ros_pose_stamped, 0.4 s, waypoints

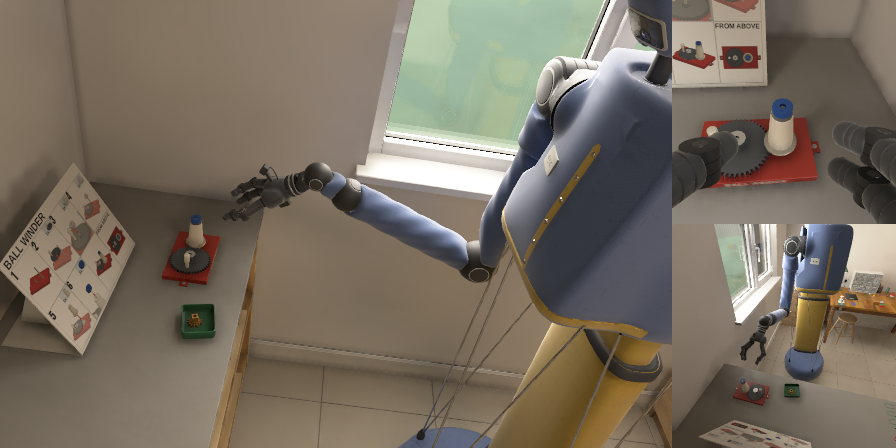R 808 -385 193, 80 -16 -57, -20 -98 0, 70, tips 0 -47 177, 15 46 178, -15 46 178. Base. Camera 724 1002 1237, -11 -78 -61, -99 3 14
pose: {position: {x: 0.8081, y: -0.3846, z: 0.1930}, orientation: {x: 0.882, y: -0.091, z: 0.460, w: 0.046}}
gripper: {position: 0.0702}
thumb: {thumb_x: 0.0000, thumb_y: -0.0468, thumb_z: 0.1768}
index: {index_x: 0.0152, index_y: 0.0460, index_z: 0.1781}
middle: {middle_x: -0.0152, middle_y: 0.0457, middle_z: 0.1780}
base: {forward: 0.0000, left: 0.0000, turn_left: 0.000}

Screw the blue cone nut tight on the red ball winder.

finished: true
